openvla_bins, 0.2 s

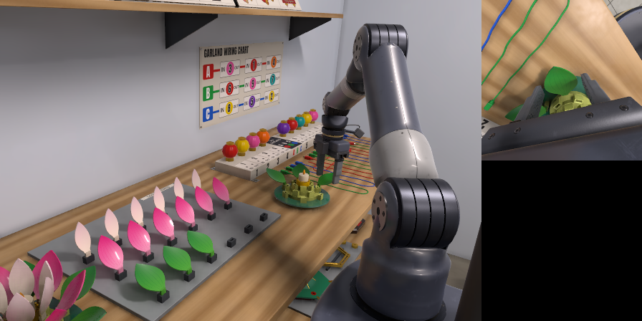R 269 47 1246, -5 94 33, 45 31 -84, 67. Base. Camera 525, 4 -94 -34

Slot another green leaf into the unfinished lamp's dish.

117 107 108 128 119 125 155 128 128 128
